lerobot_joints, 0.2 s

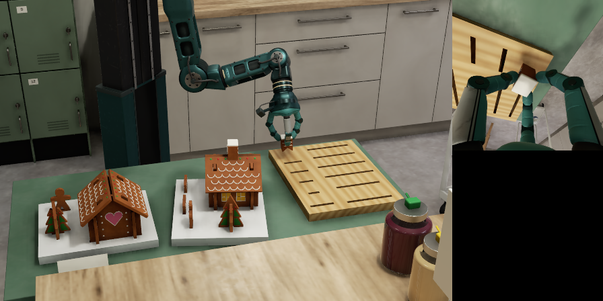R joints -30 1 107 -39 -96 -104, 400 108 84, 6 6 -100, -60 80 1, 33, tips 0 -26 152, 21 12 152, -21 12 152. Torso joints 811. Base. Camera 1236 -1546 1030, -47 74 -47, 84 53 -1
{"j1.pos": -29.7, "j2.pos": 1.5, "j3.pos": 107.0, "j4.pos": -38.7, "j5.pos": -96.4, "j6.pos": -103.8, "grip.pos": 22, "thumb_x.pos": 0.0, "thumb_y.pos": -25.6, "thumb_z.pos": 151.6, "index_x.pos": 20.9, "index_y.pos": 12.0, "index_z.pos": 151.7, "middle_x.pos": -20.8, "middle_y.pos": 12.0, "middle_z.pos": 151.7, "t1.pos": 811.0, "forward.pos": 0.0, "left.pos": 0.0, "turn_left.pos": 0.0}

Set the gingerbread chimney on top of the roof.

{"j1.pos": -26.4, "j2.pos": -1.8, "j3.pos": 111.4, "j4.pos": -38.5, "j5.pos": -99.5, "j6.pos": -89.0, "grip.pos": 12, "thumb_x.pos": 0.0, "thumb_y.pos": -15.6, "thumb_z.pos": 147.6, "index_x.pos": 8.8, "index_y.pos": 5.0, "index_z.pos": 146.5, "middle_x.pos": -8.0, "middle_y.pos": 4.7, "middle_z.pos": 145.7, "t1.pos": 811.0, "forward.pos": 0.2, "left.pos": 0.0, "turn_left.pos": 0.0}
